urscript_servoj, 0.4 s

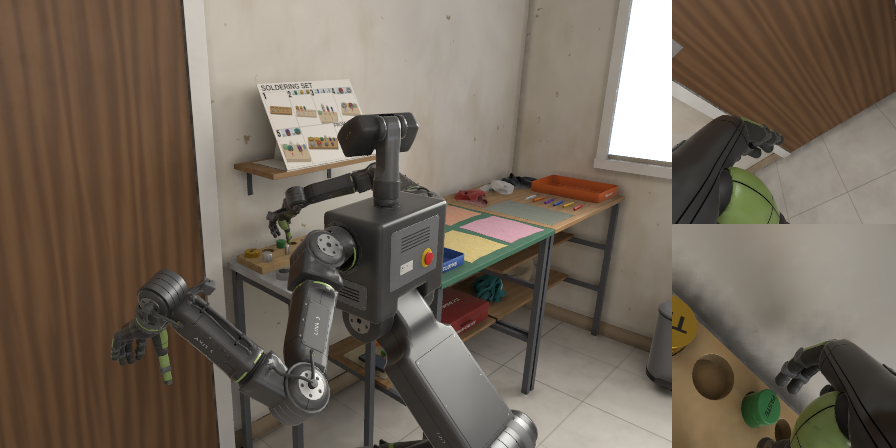R joints 98 33 -110 83 -129 64 -116, 648 -228 67, 10 -27 -96, 99 -7 13, 52, tips 15 13 125, 23 80 125, 6 80 125, -10 40 66, -21 39 60. L joints -48 42 94 114 90 -98 -24, 157 570 124, 0 0 -100, -100 0 0, 96, tips 15 12 123, 21 -106 124, 4 -106 125, -13 -107 122, -28 -104 102. Torso joints 322. Base. Camera -716 1004 711, 63 -71 -31, -75 -67 0
servoj([1.7140, 0.5829, -1.9178, 1.4413, -2.2565, 1.1208, -2.0182]) # right
rq_move(118) # right
set_thumb([0.015, 0.013, 0.125]) # right
set_index([0.023, 0.080, 0.125]) # right
set_middle([0.006, 0.080, 0.125]) # right
set_ring([-0.010, 0.040, 0.066]) # right
set_little([-0.021, 0.039, 0.060]) # right
servoj([-0.8389, 0.7308, 1.6444, 1.9882, 1.5659, -1.7168, -0.4248]) # left
rq_move(0) # left
set_thumb([0.015, 0.012, 0.123]) # left
set_index([0.021, -0.106, 0.124]) # left
set_middle([0.004, -0.106, 0.125]) # left
set_ring([-0.013, -0.107, 0.122]) # left
set_little([-0.028, -0.104, 0.102]) # left
set_torso([0.322])
set_base([0.000, 0.000, 0.0000])

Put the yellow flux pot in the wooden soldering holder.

servoj([1.7316, 0.7972, -1.9129, 1.7562, -2.4863, 1.0804, -1.8055]) # right
rq_move(119) # right
set_thumb([0.015, 0.014, 0.125]) # right
set_middle([0.006, 0.080, 0.126]) # right
servoj([-0.8389, 0.7307, 1.6443, 1.9873, 1.5657, -1.7166, -0.4257]) # left
